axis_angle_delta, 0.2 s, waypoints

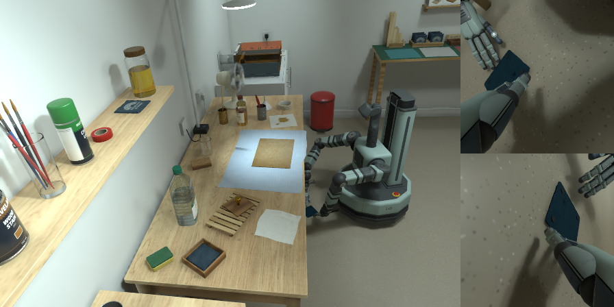R 473 -163 3, 28 -17 -94, 10 98 -15, 25, tips 46 87 62, 23 121 82, 4 128 86, -15 122 81. L 402 137 30, -7 21 -97, -27 94 22, 24, tips 47 -87 62, 22 -120 81, 4 -128 86, -15 -122 82. Base. Camera 1059 1869 1858, -2 -84 -54, -99 9 -10

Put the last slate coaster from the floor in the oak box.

right position: 0.0 0.0 -0.2; rotation: -0.65 0.21 -0.73 0.2; gripper: 2.3; thumb: 0.1 0.0 0.0; index: 0.0 -0.1 0.1; middle: 0.0 0.0 -0.1; ring: 0.0 0.0 0.0
left position: -0.1 0.0 -0.2; gripper: 2.5; thumb: 0.0 0.0 0.0; index: 0.0 0.0 0.0; middle: 0.0 0.0 0.0; ring: 0.0 0.0 0.0
base: 0.0 -0.1 0.0
